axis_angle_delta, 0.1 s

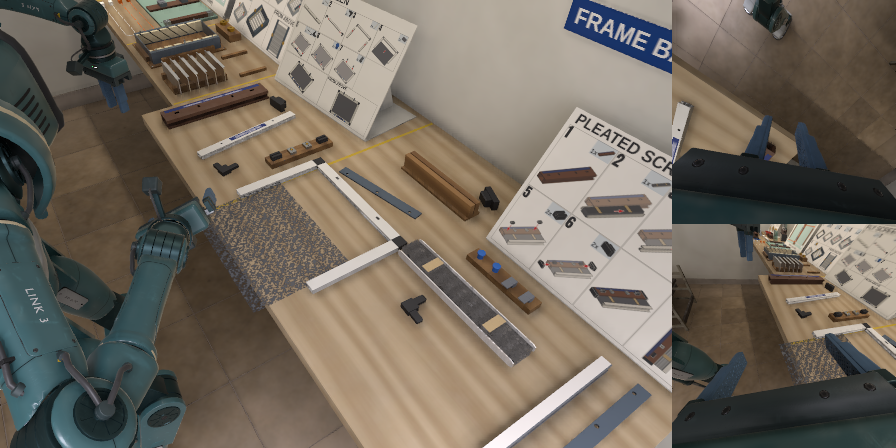R 288 -91 965, 34 84 -42, 92 -20 34, 110. L 288 360 960, -1 1 -100, -43 90 1, 33. Base. Camera 173 -797 1577, 39 60 -70, 84 -54 1

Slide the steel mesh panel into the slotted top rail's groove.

right position: -0.6 0.2 -0.9; rotation: -0.21 0.93 -0.29 19.4; gripper: 11.0
left position: 0.0 0.0 0.0
